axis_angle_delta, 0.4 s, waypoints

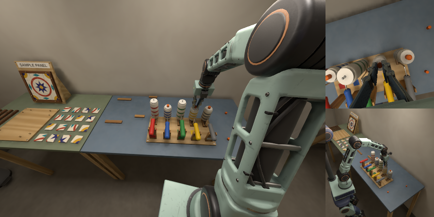R 546 44 186, 18 3 -98, 16 -99 0, 15. Base. Camera -1 152 675, 68 14 -71, 21 -98 0

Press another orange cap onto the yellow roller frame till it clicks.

position: -0.1 0.0 -1.3; rotation: -0.41 0.43 -0.80 0.5; gripper: 0.0
base: 0.0 0.0 0.0
